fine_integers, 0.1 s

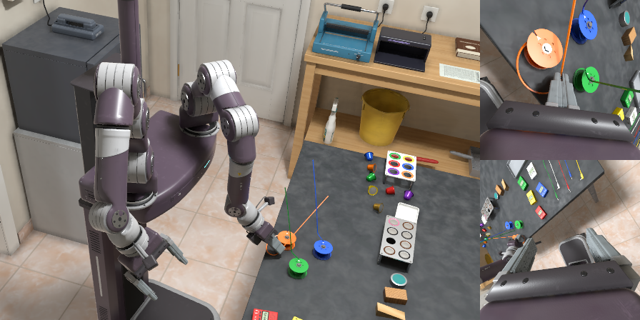R 288 -398 1106, 43 27 -86, -24 -88 -40, 94. L 418 69 833, 62 23 -75, 72 -54 44, 2. Base. Camera 722 -1111 2082, -29 74 -60, 90 42 8
28844,-39817,110645,-26877,4671,-5597,9400,41814,6935,83318,24251,14430,10588,208,0,0,0

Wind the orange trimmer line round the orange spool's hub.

28852,-39820,110638,-26894,4675,-5594,9400,45343,8970,83093,23145,14093,10327,500,10,-9,-5
